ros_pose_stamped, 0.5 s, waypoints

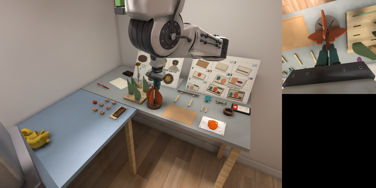R 688 281 923, 0 0 -100, -21 98 0, 10. Base. Camera 10 -271 1452, 58 60 -55, 71 -71 -4
pose: {position: {x: 0.6876, y: 0.2812, z: 0.9227}, orientation: {x: -0.107, y: 0.994, z: -0.001, w: 0.001}}
gripper: {position: 0.0096}
base: {forward: 0.0000, left: 0.0000, turn_left: 0.000}

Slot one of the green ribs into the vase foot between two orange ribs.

pose: {position: {x: 0.6877, y: 0.2813, z: 0.9371}, orientation: {x: -0.107, y: 0.994, z: 0.000, w: 0.002}}
gripper: {position: 0.0129}
base: {forward: 0.0002, left: 0.0001, turn_left: 0.000}
